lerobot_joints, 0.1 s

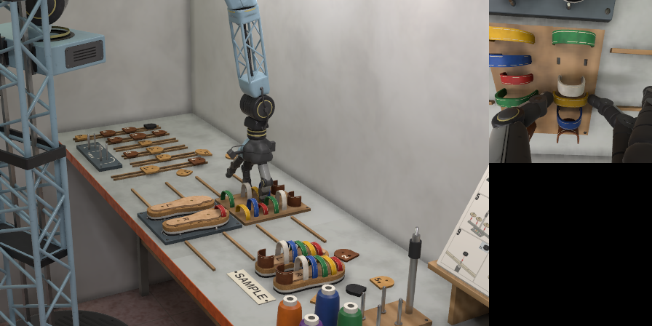R joints 47 72 5 98 -26 10 -86, 501 -415 36, 0 0 -100, 42 91 0, 62, tips 0 -43 176, 30 124 157, 0 42 178, -30 125 156. Torso joints 788. Base. Camera -1354 -1748 1020, 75 56 -36, 60 -80 1
{"j1.pos": 47.3, "j2.pos": 72.3, "j3.pos": 4.8, "j4.pos": 98.5, "j5.pos": -25.6, "j6.pos": 10.5, "j7.pos": -86.0, "grip.pos": 41, "thumb_x.pos": 0.0, "thumb_y.pos": -43.4, "thumb_z.pos": 176.2, "index_x.pos": 30.3, "index_y.pos": 124.4, "index_z.pos": 157.0, "middle_x.pos": 0.0, "middle_y.pos": 41.8, "middle_z.pos": 178.3, "ring_x.pos": -30.3, "ring_y.pos": 124.9, "ring_z.pos": 156.5, "t1.pos": 788.2, "forward.pos": 0.0, "left.pos": 0.0, "turn_left.pos": 0.0}

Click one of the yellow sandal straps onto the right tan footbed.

{"j1.pos": 47.4, "j2.pos": 72.3, "j3.pos": 4.8, "j4.pos": 98.5, "j5.pos": -25.6, "j6.pos": 10.5, "j7.pos": -86.1, "grip.pos": 30, "thumb_x.pos": 0.0, "thumb_y.pos": -32.5, "thumb_z.pos": 174.1, "index_x.pos": 30.3, "index_y.pos": 118.4, "index_z.pos": 162.0, "middle_x.pos": 0.0, "middle_y.pos": 24.3, "middle_z.pos": 174.8, "ring_x.pos": -30.3, "ring_y.pos": 118.9, "ring_z.pos": 162.0, "t1.pos": 788.2, "forward.pos": 0.0, "left.pos": 0.0, "turn_left.pos": 0.0}
